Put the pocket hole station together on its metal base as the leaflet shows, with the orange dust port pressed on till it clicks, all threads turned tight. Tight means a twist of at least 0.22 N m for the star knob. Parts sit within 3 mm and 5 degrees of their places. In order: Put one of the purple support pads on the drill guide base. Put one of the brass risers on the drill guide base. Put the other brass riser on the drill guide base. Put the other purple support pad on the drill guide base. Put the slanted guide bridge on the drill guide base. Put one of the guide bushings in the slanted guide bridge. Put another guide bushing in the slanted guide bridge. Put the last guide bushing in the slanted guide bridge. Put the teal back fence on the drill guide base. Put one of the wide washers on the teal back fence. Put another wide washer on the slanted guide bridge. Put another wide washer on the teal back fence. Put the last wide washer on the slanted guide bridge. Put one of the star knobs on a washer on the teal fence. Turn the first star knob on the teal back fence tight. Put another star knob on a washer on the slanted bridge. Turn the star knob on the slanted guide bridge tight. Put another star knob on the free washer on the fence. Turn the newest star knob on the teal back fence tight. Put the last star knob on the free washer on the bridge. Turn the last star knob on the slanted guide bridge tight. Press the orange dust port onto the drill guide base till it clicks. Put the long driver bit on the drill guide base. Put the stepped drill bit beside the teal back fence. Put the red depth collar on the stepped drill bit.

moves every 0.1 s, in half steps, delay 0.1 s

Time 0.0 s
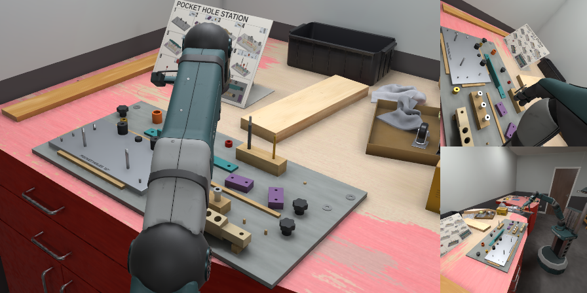C530 R496621484501600500510500599096t515488623i521606624m504606625e487608376

hold
R500498500
R500490500e500490500
R500482500e500480500
R500472500e499468498
R500464500e500462500
R500454500e501458502
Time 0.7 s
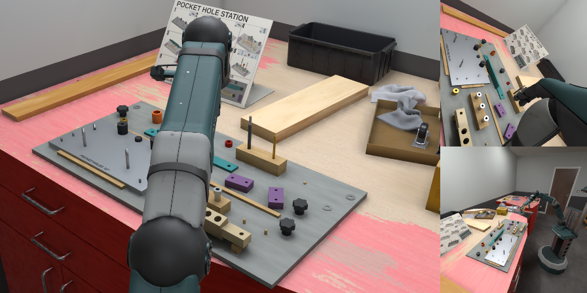C530 R496617484501600500510500599096t515488623i521606624m504606625e487605376

R502446499e501462508
R502444499e501462510
R500450500e501458504
R500456500e500454500
R500456500e499454498
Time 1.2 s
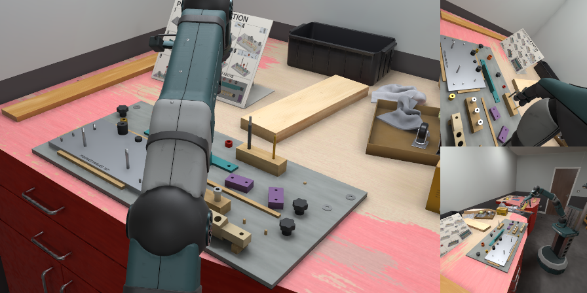C530 R496605484501600500510500599096t515488623i521606624m504606625e487595377

R500456500e500454500
R500454500e500456500
R500456500e500456500
R500456500e500456500
R500458500e499456498
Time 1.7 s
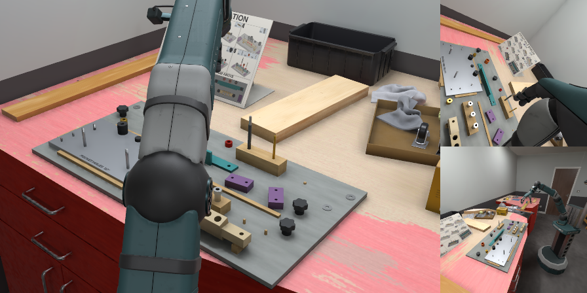C530 R496593484501600500510500599096t515488623i521606624m504606625e487583377

R500458500e499456498
R500456500e500458500
R500456500e500456500
R500456500e500456500
R500458500e499454498
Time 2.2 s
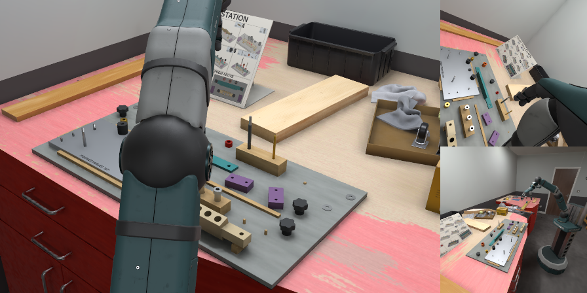C530 R496582484501600500510500599096t515488623i521606624m504606625e487572377

R500456500e499454498
R500454500e500454500
R502454499e500456500
R500456500e500456500
R500456500e500456500
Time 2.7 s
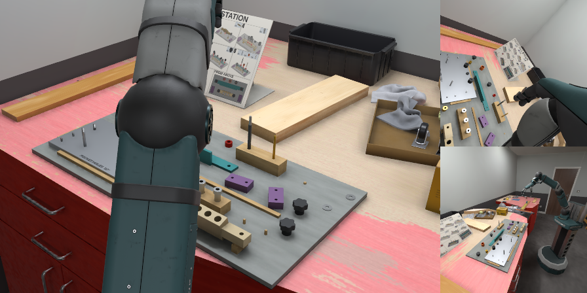C530 R496571484501600500510500599096t515488623i521606624m504606625e487561377

R500456500e500456500
R500456500e500456500
R500458500e499454498
R500462500e500452494
R500470500e499452490
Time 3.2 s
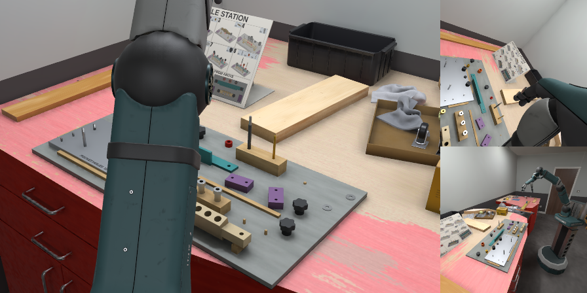C530 R496559484501600500510500599096t515488623i521606624m504606625e487549377

R502480499e499466492
hold
hold
hold
hold
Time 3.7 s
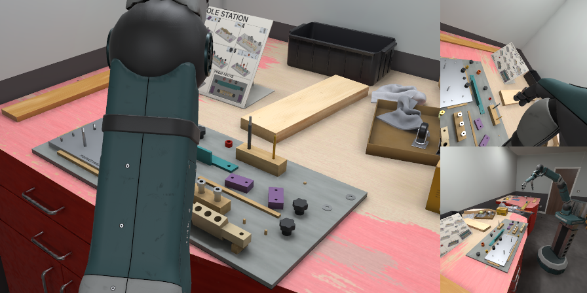C530 R496555484501600500510500599096t515488623i521606624m504606625e487542376

hold
R500498500 B502500504
B507500512
B514500522
R497502503 B521501532
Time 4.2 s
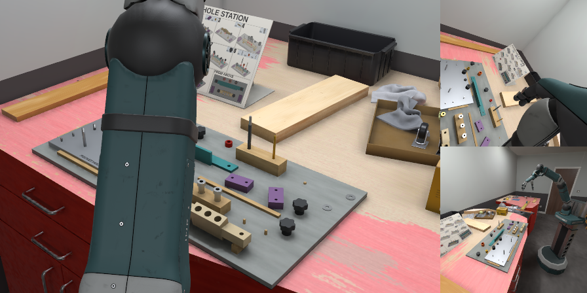C530 R493555486501600500508500600096t515488623i521606624m504606625e486543377

B527501543
B533501552
R498500501 B537502558
B542503567
R496500501 B546503573
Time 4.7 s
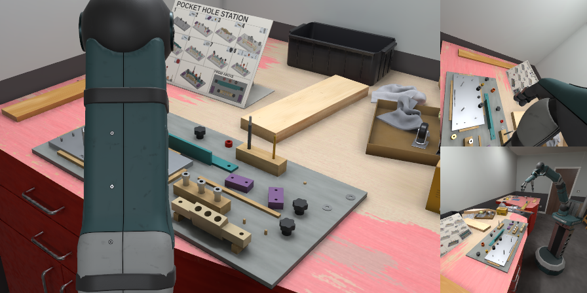C530 R463555501501600500491500600096t515488623i521606624m504606625e477542392

B550503577
B551504581
B553504585
B554505586
B554504584
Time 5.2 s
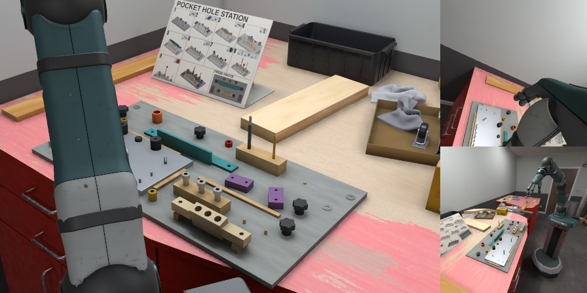C530 R409555514501600500463500593096t515488623i521606624m504606625e454543413

R498500501 B554504583
B552504580
B549504579
B546504573
B542503564
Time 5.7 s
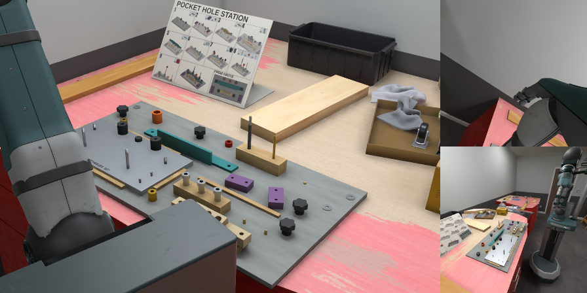C530 R352555512501600500438500578096t515488623i521606624m504606625e425543428

R504498499 B537503557
B532502549
B527502541
R502498499 B520501530
B514501521
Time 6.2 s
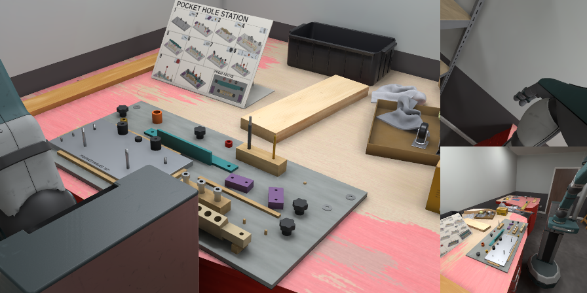C530 R318555502501600501424500565096t515488623i521606624m504606625e403543433

B507501511
R504498501
hold
R502500499
hold
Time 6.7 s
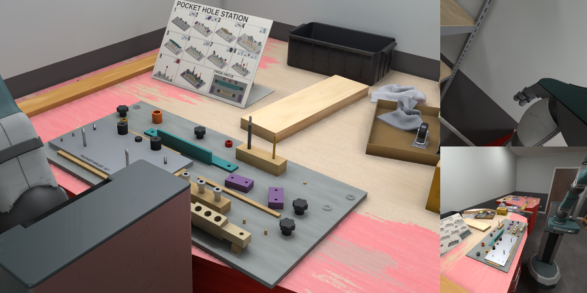C530 R314555501501600501423500564096t515488623i521606624m504606625e399543434

hold
hold
hold
hold
B500500500
hold
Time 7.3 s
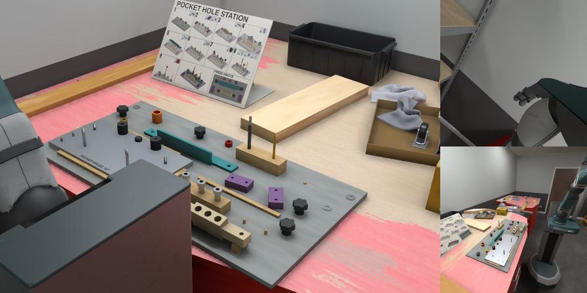C530 R313555500501600501423500563096t515488623i522605624m504606625e399543433

Ri501500500
Ri502500500m501500500
Rm502500500
Rm502500500
Ri501500500
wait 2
R503500503t500501500i500499500m500499500
R514502516500504500500t500511501i500492501m500488500
R529502535500508500500
R550506561500514500500t500508501i500493501
R569510584502518499500t500502500m501500500
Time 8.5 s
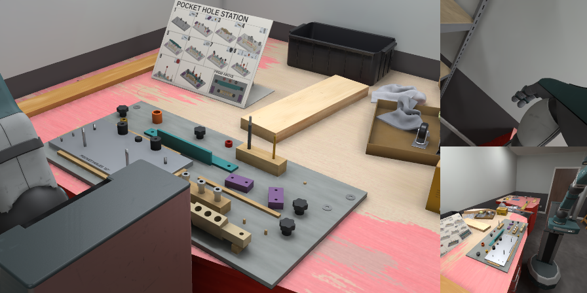C530 R316555503501600501424500565087t515496624i524599625m506597625e400542434

R587516601502520499500t500507501i500496501m500497500
R598520608504522499500t500501500i500497500m500499500
R605526608504522499500t500506501i500498500m500496500
R608528605503520497500t500498499m500500499
R610532600503520497500m500501500
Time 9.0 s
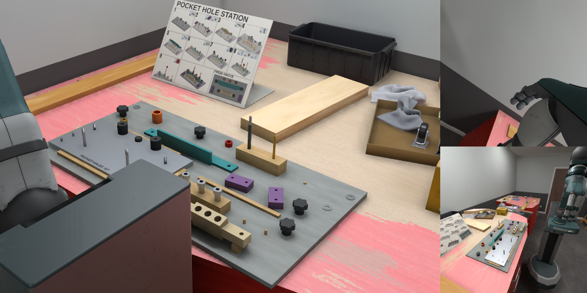C530 R337560527502600502437499578077t515502625i523593626m506594625e407543441

R613536596505520496500m500501500
R620540590505518496500t500498500
R622542585505518496500
R625544580505518496500
R627546575504516494500
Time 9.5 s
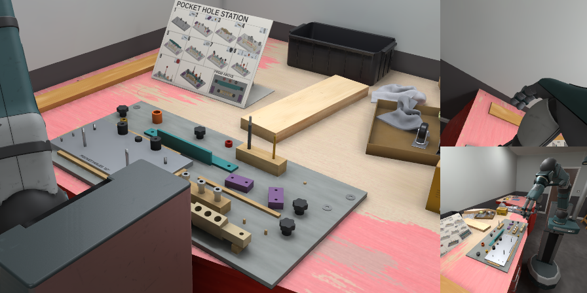C530 R366569551505600505451498587080t515499624i523594626m506594625e415544448

R631548567504514494500
R633550560504516494500
R635552553506514494500
R634554547506514494500
R636554538504514492500
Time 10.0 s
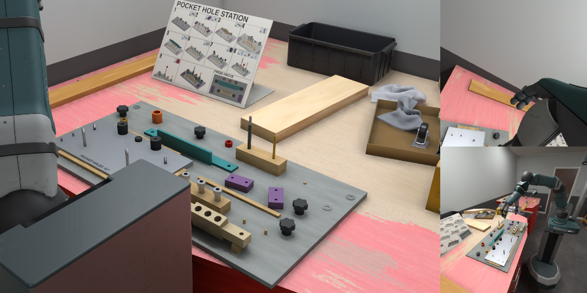C530 R398582567510599507464497593080t515499624i523594626m506594625e425545452

R638556531504514492500
R639558524504512492500
R639560518504512492500
R638562508503512490500
R638564501503512490500
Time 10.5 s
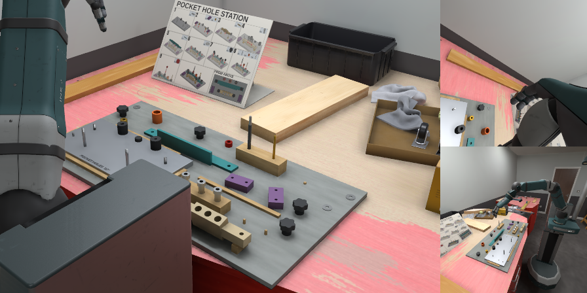C530 R432596575518598509475496597080t515499624i523594626m506594625e435546455

R637564491503512490500
R636566485503512490500
R633566476502512489500
R631568470501510489500
R628570460501510489500
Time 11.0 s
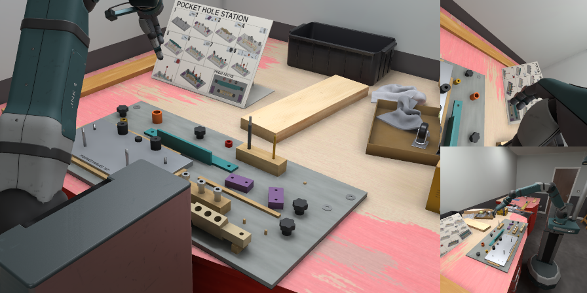C530 R466613572526596508485495599080t515499624i523594626m506594625e445546455

R625572453501510489500
R621572446501510489500
R617572439501510489500
R609574431500510487500
R607576423498510488500
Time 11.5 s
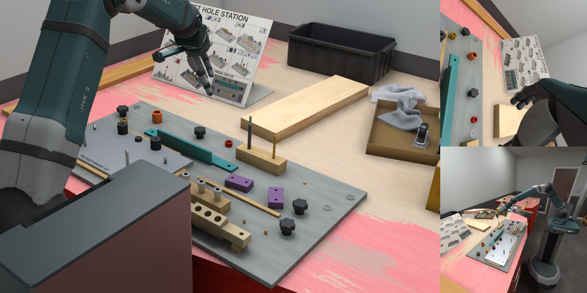C530 R497631560536593506494496600080t515499624i523594626m506594625e454547453

R601578417498510488500
R595578413498510488500
R588580406498508488500
R581578403496508489500
R568576403496508489500
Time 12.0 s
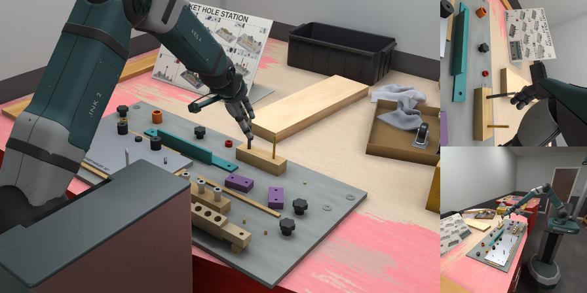C530 R521651540545589502502497600080t515499624i523594626m506594625e464549450

R554568412497508491500
R540550431497506492500
R526532453496504495500
R515516476
R507506489499500498500
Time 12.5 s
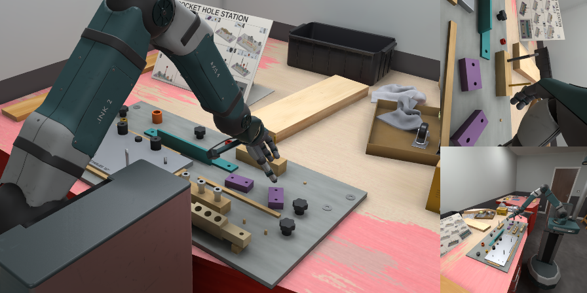C530 R534666520552585496508500600080t515499624i523594626m506594625e472552449

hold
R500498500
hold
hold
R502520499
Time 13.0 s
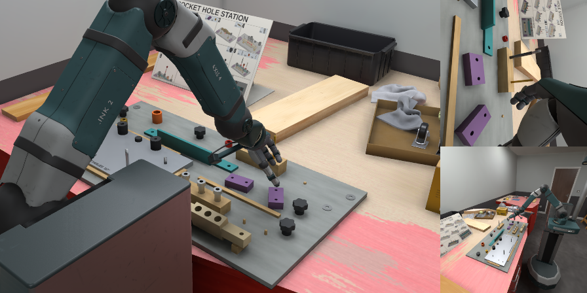C530 R535667519553585496508500600080t515499624i523594626m506594625e473552449

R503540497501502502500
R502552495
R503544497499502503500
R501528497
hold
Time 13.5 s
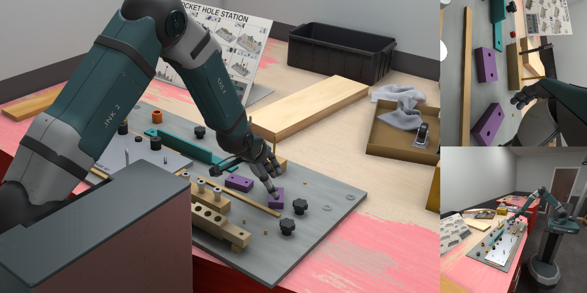C530 R535676518551586495509500600080t515499624i523594626m506594625e476557452

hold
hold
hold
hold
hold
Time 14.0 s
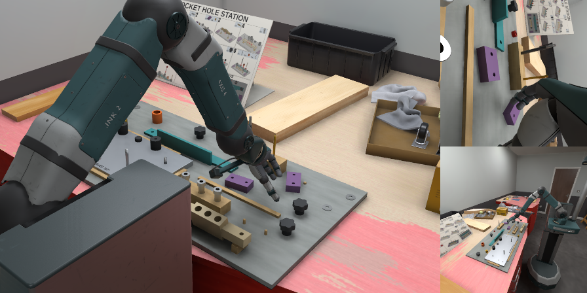C530 R535677518551586495509500600080t515499624i523594626m506594625e476558452

hold
R510490511502506506500t500498500i500502499m500502500
R522480526504512511500
R535480545506518519500i500502500
R545488558506524523500
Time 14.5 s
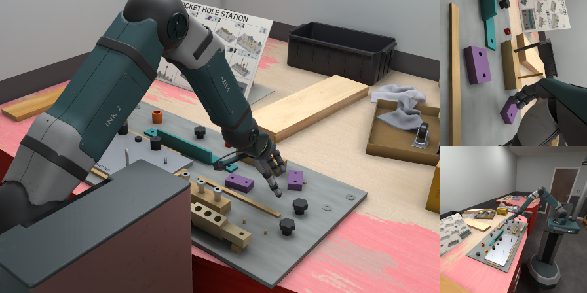C530 R538674522546588494514499599083t515498624i524595625m506595625e477558453

R550498565507528527500
R549502563507528525500
R538510550505522520500
R526516533505516513500
R512514517
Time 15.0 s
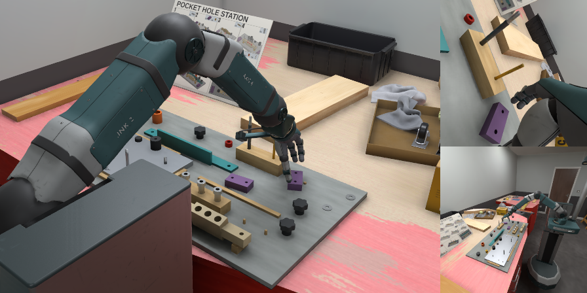C530 R548675536525596490535500594084t515497624i524596626m506596625e482569458

hold
hold
R498500501500500500500
R500500500
R500500500
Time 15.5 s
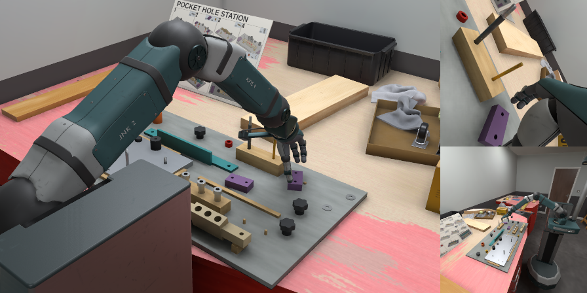C530 R549677537523597491538500593084t515497624i524596626m506596625e484573460

R500502500
R500516500
R501530502
R501536504
R501532502
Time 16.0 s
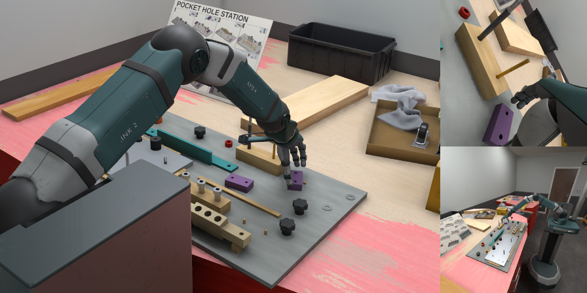C530 R550680538523597491538500593084t515497624i524596626m506596625e484575461

R500520500
R500508500
hold
hold
Rt500506500i500495500m500494500
Rt500511500i500489500m500489500
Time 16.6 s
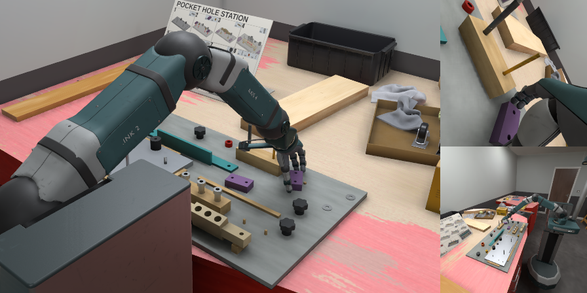C530 R550684538523597491538500593084t515497624i524596626m506596625e485578462

Rt500505500i500497500m500499500
Rt500509500i500497500m500496500
Rt501521499i500492500m500490499
Rt502533495i499484499m500482497
Rt502531495i499485499m500482497
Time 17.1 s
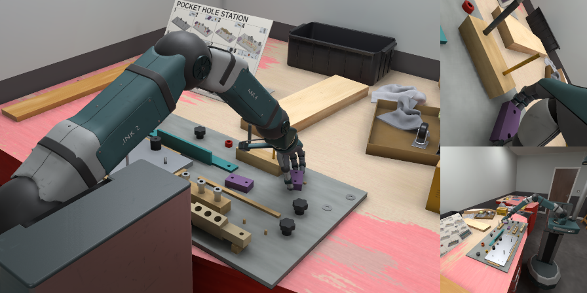C530 R550684538523597491538500593061t516511625i524586626m506588625e485578462

Rt501526495i499487499
Rt500519497i499490499m500486498
Rt499513499i500494500m500489499
Rt499509499i500496500m500492499
Rt499507500i500498500m500493500
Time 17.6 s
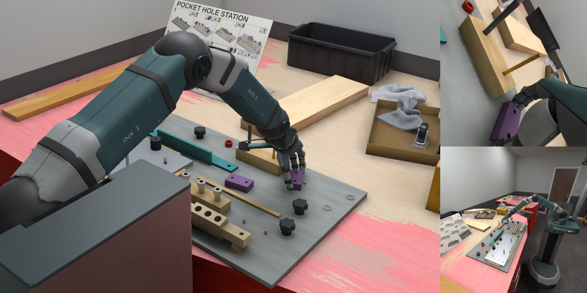C530 R550684538523597491538500593061t516510624i524584626m507587625e485578462

Rt499505500i500499500m500494500
Rt499503500i500501500m500496500
R502500499505512509500t499503500
R504500499509528520500t499504500
R506500498514540527500t500507500i500498500m500495500
R506500498517544526500t500510500i500497500m500494499
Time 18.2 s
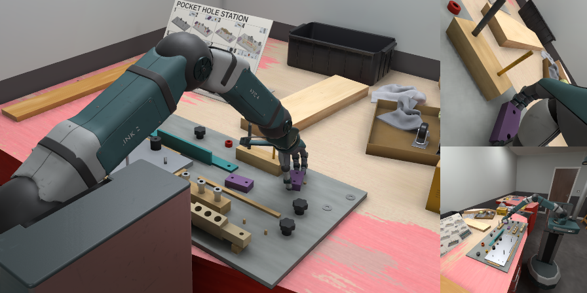C530 R550684538513599493549500587063t515508624i524585626m507587626e486578462

R505502496519544525500t500511499i500496500m500493499
R504502494521544524500t500510499i500497500
R504502494520542521500t500508500i500498500m500494500
R502502495518534517500t500506500i499499500
R502502495512522511500t500505500i499500500m499495500
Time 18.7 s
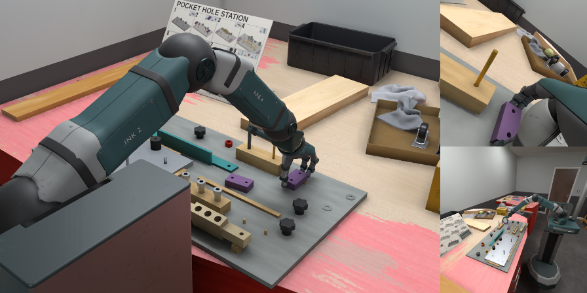C530 R550684538493599509578500563062t515509624i524584626m507587625e487578460

Rt500504500m499496500
hold
Rt500505500i500499500m499495500
Rt500509500i500497500m499493499
Rt501515499i500494500m499490499
